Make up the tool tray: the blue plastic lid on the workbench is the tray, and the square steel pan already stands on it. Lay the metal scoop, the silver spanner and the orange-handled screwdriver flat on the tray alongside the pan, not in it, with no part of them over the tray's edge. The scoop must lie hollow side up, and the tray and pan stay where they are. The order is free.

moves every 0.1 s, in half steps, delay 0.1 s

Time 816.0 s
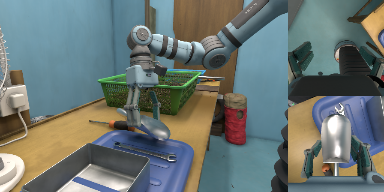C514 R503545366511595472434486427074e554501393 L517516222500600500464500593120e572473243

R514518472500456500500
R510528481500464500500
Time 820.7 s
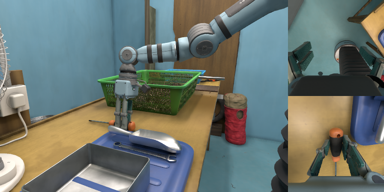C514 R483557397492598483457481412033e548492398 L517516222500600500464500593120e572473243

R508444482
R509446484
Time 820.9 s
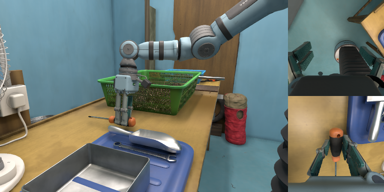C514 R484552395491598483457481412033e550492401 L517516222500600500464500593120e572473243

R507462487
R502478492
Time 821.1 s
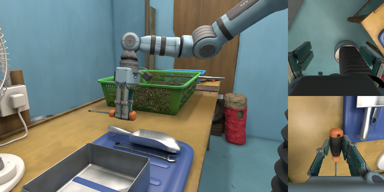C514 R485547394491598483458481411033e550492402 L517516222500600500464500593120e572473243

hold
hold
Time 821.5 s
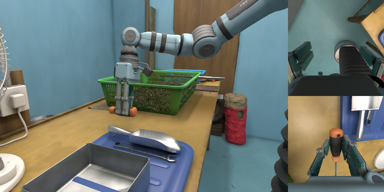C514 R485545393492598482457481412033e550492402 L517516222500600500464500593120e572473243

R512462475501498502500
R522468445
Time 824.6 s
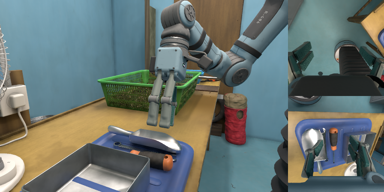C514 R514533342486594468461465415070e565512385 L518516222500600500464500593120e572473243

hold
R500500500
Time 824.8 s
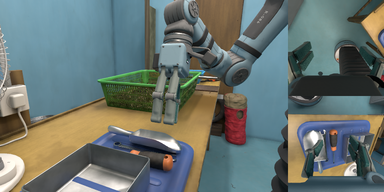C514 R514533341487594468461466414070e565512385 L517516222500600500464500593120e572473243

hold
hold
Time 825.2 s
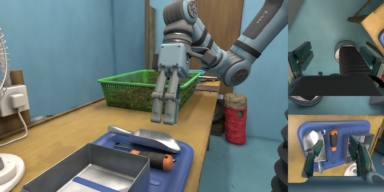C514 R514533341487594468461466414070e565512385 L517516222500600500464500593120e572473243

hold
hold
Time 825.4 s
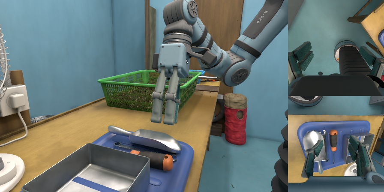C514 R514533341487594468461466414070e565512385 L517516222500600500464500593120e572473243

hold
hold
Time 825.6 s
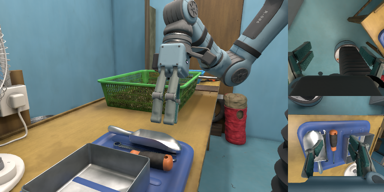C514 R514533341487594468461466414070e565512385 L517516222500600500464500593120e572473243

done
